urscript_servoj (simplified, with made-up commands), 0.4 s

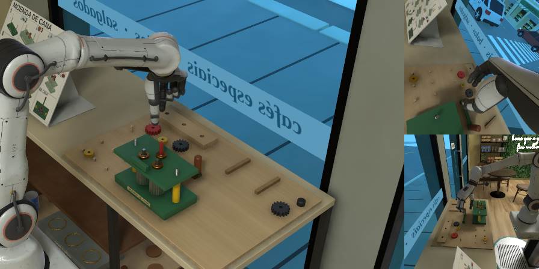R joints -1 5 104 19 56 -75, 608 123 187, -2 1 -100, 72 69 -1, 51, tips 21 29 177, 33 102 178, 9 100 178, -14 57 94, -30 55 85. Torso joints 506. Base. Camera -379 -1063 1176, 58 58 -57, 73 -68 5
servoj([-0.0254, 0.0880, 1.8140, 0.3290, 0.9813, -1.3023])
rq_move(159)
set_thumb([0.021, 0.029, 0.177])
set_index([0.033, 0.102, 0.178])
set_middle([0.009, 0.100, 0.178])
set_ring([-0.014, 0.057, 0.094])
set_little([-0.030, 0.055, 0.085])
set_torso([0.506])
set_base([0.000, 0.000, 0.0000])

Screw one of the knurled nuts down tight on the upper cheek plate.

servoj([-0.1129, 0.1619, 1.7624, 0.2725, 0.8073, -1.0008])
rq_move(174)
set_thumb([0.021, 0.035, 0.176])
set_index([0.033, 0.098, 0.177])
set_middle([0.009, 0.099, 0.177])
set_little([-0.030, 0.056, 0.085])
set_base([0.000, 0.000, -0.0004])
